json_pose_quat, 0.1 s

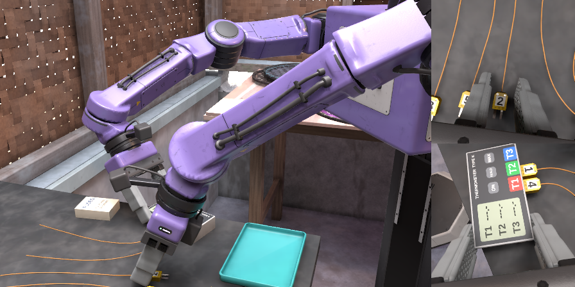R 568 35 21, -36 49 -79, 80 59 0, 64. L 621 207 18, 39 -16 -91, -39 -92 -1, 30. Camera 684 780 437, -27 -89 -36, -96 30 0
{"right": {"position": [0.568, 0.035, 0.021], "rotation": [0.289, -0.426, -0.845, -0.147], "gripper": 0.064}, "left": {"position": [0.621, 0.207, 0.018], "rotation": [0.039, 0.957, -0.195, 0.211], "gripper": 0.030}}

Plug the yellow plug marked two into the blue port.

{"right": {"position": [0.568, 0.036, 0.021], "rotation": [0.290, -0.426, -0.844, -0.147], "gripper": 0.052}, "left": {"position": [0.621, 0.207, 0.019], "gripper": 0.000}}
